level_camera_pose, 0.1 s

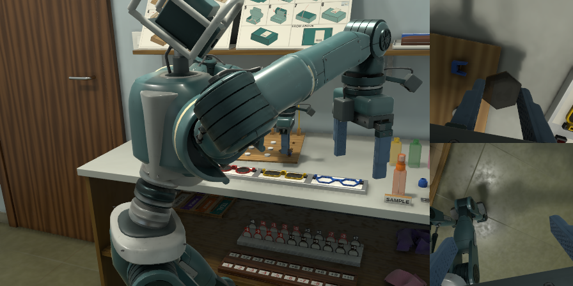R 241 278 720, 0 100 0, 27 0 -96, 110. L 226 504 1448, 0 100 0, -30 0 -95, 39. Base. Camera 1365, -1 31 95, 100 5 0
R560569430500600500527500404110 L556626612500600500470500405039 B500500500

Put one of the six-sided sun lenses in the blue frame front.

L565626601500600500468500405036
